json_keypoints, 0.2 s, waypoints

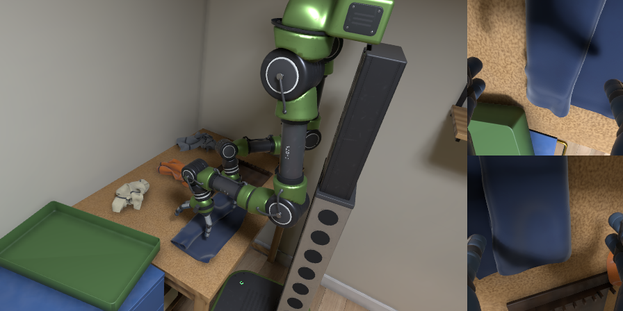R 304 -36 80, 28 -4 -96, 95 -14 28, 124, tips 0 -71 146, 12 70 147, -12 70 147. L 332 164 82, 27 -4 -96, -95 13 -28, 124, tips 0 71 145, 12 -69 146, -12 -70 146. Base. Camera -36 956 939, 25 -81 -52, -92 -37 13
{"right": {"points": [269.9, -31.4, 195.2, 235.0, -26.1, 59.7, 372.1, -45.7, 100.5], "thumb": [0.0, -71.2, 145.8], "index": [11.5, 70.2, 146.7], "middle": [-11.5, 70.2, 146.7]}, "left": {"points": [299.2, 168.5, 197.0, 263.9, 173.5, 61.8, 400.5, 154.2, 101.6], "thumb": [0.0, 71.0, 145.3], "index": [11.5, -69.4, 146.5], "middle": [-11.5, -69.8, 146.5]}, "base": [0.0, 0.0, 0.000]}

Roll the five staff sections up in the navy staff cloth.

{"right": {"points": [293.9, -34.2, 196.4, 259.2, -29.0, 60.9, 396.0, -48.4, 101.7], "thumb": [0.0, -70.3, 146.0], "index": [11.5, 69.9, 146.7], "middle": [-11.5, 69.6, 146.7]}, "left": {"points": [322.4, 165.0, 197.8, 287.6, 170.4, 62.4, 424.3, 150.9, 103.0], "thumb": [0.0, 70.5, 146.0], "index": [11.5, -69.8, 146.4], "middle": [-11.5, -70.1, 146.4]}, "base": [-0.1, 0.1, 0.000]}
